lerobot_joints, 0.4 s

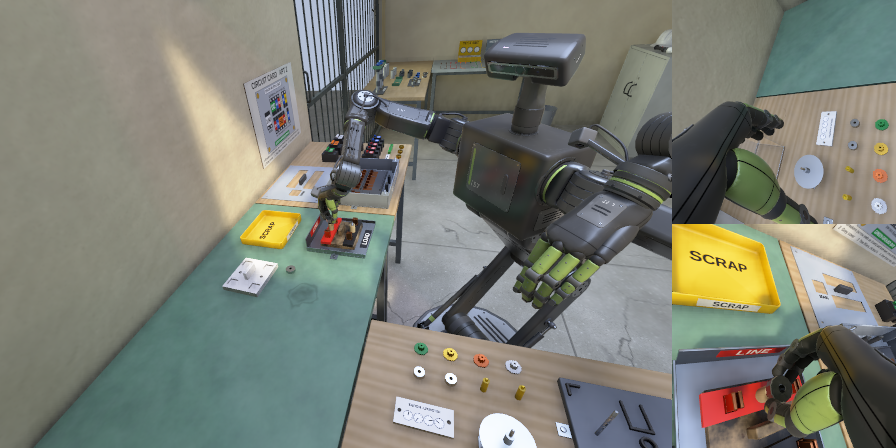R joints 113 38 -124 105 79 -95 139, 480 -275 931, 0 1 -100, 23 -97 -1, 23, tips 16 28 124, 24 66 125, 6 66 125, -10 41 61, -21 39 56. L joints 107 85 -56 120 96 -103 35, 337 372 1172, 0 0 -100, -100 0 0, 96, tips 15 12 123, 21 -106 124, 4 -106 125, -13 -107 122, -28 -104 102. Torso joints 386. Base. Camera 737 584 1537, -25 -78 -58, -93 36 -8
{"right_j1.pos": 113.1, "right_j2.pos": 38.3, "right_j3.pos": -123.8, "right_j4.pos": 105.1, "right_j5.pos": 78.8, "right_j6.pos": -94.7, "right_j7.pos": 139.2, "right_grip.pos": 24, "right_thumb_x.pos": 16.4, "right_thumb_y.pos": 28.2, "right_thumb_z.pos": 123.8, "right_index_x.pos": 23.7, "right_index_y.pos": 66.0, "right_index_z.pos": 125.1, "right_middle_x.pos": 6.4, "right_middle_y.pos": 66.3, "right_middle_z.pos": 125.2, "right_ring_x.pos": -9.5, "right_ring_y.pos": 40.6, "right_ring_z.pos": 61.5, "right_little_x.pos": -20.7, "right_little_y.pos": 39.3, "right_little_z.pos": 55.8, "left_j1.pos": 107.0, "left_j2.pos": 85.5, "left_j3.pos": -55.9, "left_j4.pos": 120.4, "left_j5.pos": 96.0, "left_j6.pos": -103.0, "left_j7.pos": 35.2, "left_grip.pos": 100, "left_thumb_x.pos": 15.1, "left_thumb_y.pos": 12.0, "left_thumb_z.pos": 123.1, "left_index_x.pos": 21.1, "left_index_y.pos": -105.7, "left_index_z.pos": 124.2, "left_middle_x.pos": 4.0, "left_middle_y.pos": -106.2, "left_middle_z.pos": 125.3, "left_ring_x.pos": -12.5, "left_ring_y.pos": -106.9, "left_ring_z.pos": 121.5, "left_little_x.pos": -28.1, "left_little_y.pos": -104.4, "left_little_z.pos": 102.2, "t1.pos": 385.5, "forward.pos": 0.0, "left.pos": 0.0, "turn_left.pos": 0.0}

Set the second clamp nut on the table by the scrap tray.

{"right_j1.pos": 115.5, "right_j2.pos": 55.0, "right_j3.pos": -123.9, "right_j4.pos": 120.3, "right_j5.pos": 58.2, "right_j6.pos": -74.9, "right_j7.pos": 99.9, "right_grip.pos": 7, "right_thumb_x.pos": 15.4, "right_thumb_y.pos": 43.2, "right_thumb_z.pos": 119.8, "right_index_x.pos": 22.8, "right_index_y.pos": 57.1, "right_index_z.pos": 123.2, "right_middle_x.pos": 5.8, "right_middle_y.pos": 56.4, "right_middle_z.pos": 122.2, "right_ring_x.pos": -10.5, "right_ring_y.pos": 41.5, "right_ring_z.pos": 57.0, "right_little_x.pos": -20.9, "right_little_y.pos": 40.2, "right_little_z.pos": 52.4, "left_j1.pos": 107.1, "left_j2.pos": 85.4, "left_j3.pos": -55.8, "left_j4.pos": 120.3, "left_j5.pos": 96.0, "left_j6.pos": -103.2, "left_j7.pos": 35.2, "left_grip.pos": 100, "left_thumb_x.pos": 15.1, "left_thumb_y.pos": 12.0, "left_thumb_z.pos": 123.1, "left_index_x.pos": 21.1, "left_index_y.pos": -105.6, "left_index_z.pos": 124.2, "left_middle_x.pos": 4.0, "left_middle_y.pos": -106.2, "left_middle_z.pos": 125.3, "left_ring_x.pos": -12.5, "left_ring_y.pos": -106.9, "left_ring_z.pos": 121.5, "left_little_x.pos": -28.1, "left_little_y.pos": -104.4, "left_little_z.pos": 102.2, "t1.pos": 384.7, "forward.pos": 0.0, "left.pos": 0.1, "turn_left.pos": 0.0}
